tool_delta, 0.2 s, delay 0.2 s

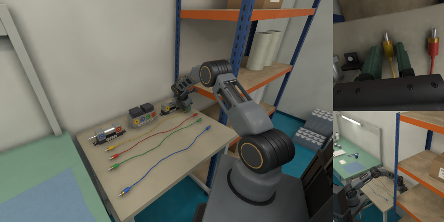R 128 563 925, 31 92 23, 64 -2 -77, 28. Base. Camera 1383, 0 53 85, 100 1 0

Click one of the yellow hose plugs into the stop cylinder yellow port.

R499499503500501500472 B500500500
